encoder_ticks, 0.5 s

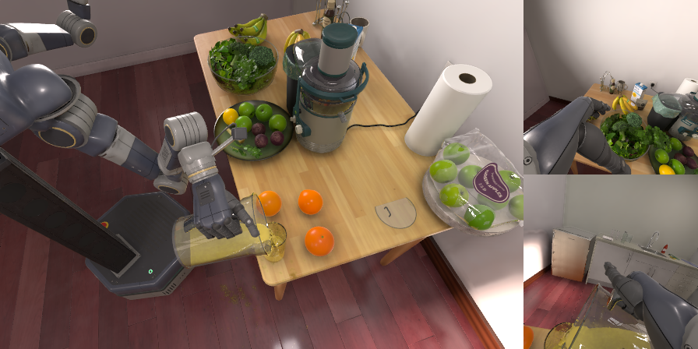R joints 49 34 16 118 129 97 -136, 148 -635 255, 5 -48 -88, -71 -63 31, 0, tips 65 96 79, 22 44 62, 5 46 59, -12 43 56, -29 46 55. L joints 13 74 -18 75 54 -91 39, 614 60 400, -3 -69 -73, -100 8 -4, 96, tips 15 12 123, 21 -106 124, 4 -106 125, -13 -107 122, -28 -104 102. Torso joints 517. Camera 17 -818 824, 40 35 -85, 62 -79 -4
2604,2439,2233,3390,3515,3147,501,0,65,96,79,22,44,62,5,46,59,-12,43,56,-29,46,55,2202,2885,1842,2905,2664,1011,2495,96,15,12,123,21,-106,124,4,-106,125,-13,-107,122,-28,-104,102,517

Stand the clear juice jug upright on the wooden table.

2604,2454,2228,3378,3502,3157,484,0,64,96,80,23,45,60,5,48,57,-12,46,54,-30,47,54,2202,2884,1842,2905,2664,1011,2495,96,15,12,123,21,-106,124,4,-106,125,-13,-107,122,-28,-104,102,517
